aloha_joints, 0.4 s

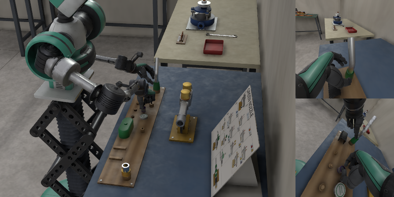R joints 71 19 -106 102 57 -34 11, 312 129 833, 0 3 -100, 12 99 3, 3, tips 17 34 106, 18 60 108, 6 44 74, -10 40 66, -22 40 60. L joints -37 24 -7 139 -37 -79 129, 317 324 885, 64 1 -77, 1 -100 -1, 48, tips 15 -16 124, 23 -79 126, 6 -78 125, -10 -40 66, -21 -39 60. Torso joints 328. Base. Camera 731 -1568 1969, -19 83 -53, 98 21 -3
[-0.648, 0.422, -0.122, 2.423, -0.641, -1.386, 2.257, 0.50, 0.015, -0.016, 0.124, 0.023, -0.079, 0.126, 0.006, -0.078, 0.125, -0.010, -0.040, 0.066, -0.021, -0.039, 0.060, 1.237, 0.336, -1.858, 1.775, 0.992, -0.594, 0.188, 0.03, 0.017, 0.034, 0.106, 0.018, 0.060, 0.108, 0.006, 0.044, 0.074, -0.010, 0.040, 0.066, -0.022, 0.040, 0.060, 0.328, 0.000, 0.000, 0.000]

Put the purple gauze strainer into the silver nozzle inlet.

[-0.648, 0.422, -0.122, 2.423, -0.641, -1.386, 2.257, 0.50, 0.015, -0.015, 0.124, 0.023, -0.079, 0.126, 0.006, -0.079, 0.125, -0.010, -0.041, 0.066, -0.021, -0.039, 0.059, 1.226, 0.332, -1.862, 1.759, 0.986, -0.585, 0.182, 0.02, 0.017, 0.034, 0.106, 0.018, 0.060, 0.108, 0.006, 0.044, 0.075, -0.009, 0.040, 0.066, -0.021, 0.040, 0.060, 0.328, 0.000, 0.000, 0.000]
